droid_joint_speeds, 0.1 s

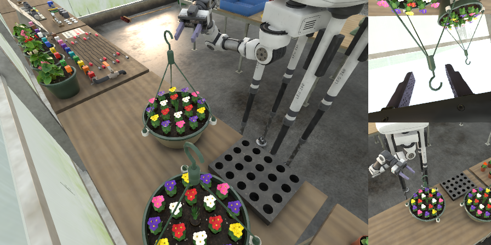R joints 79 75 -39 130 -77 69 -172, 640 -33 1249, 68 65 -34, -69 73 1, 56. Torso joints 633. Base. Camera 910 635 1557, -23 -64 -73, -92 39 -5

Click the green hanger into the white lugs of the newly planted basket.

done
